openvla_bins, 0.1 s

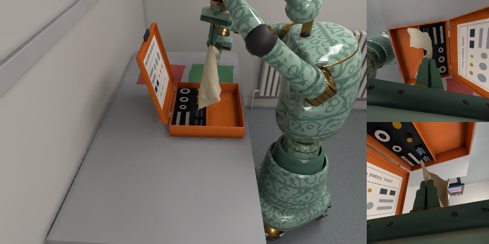R 145 -274 1318, -24 97 -7, 95 22 -20, 2. L 111 -310 1116, -14 84 52, -90 -33 29, 2. Base. Camera 861, -2 -78 -62

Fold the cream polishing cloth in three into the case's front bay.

130 123 129 136 129 125 0 130 130 129 135 127 123 0 128 128 128
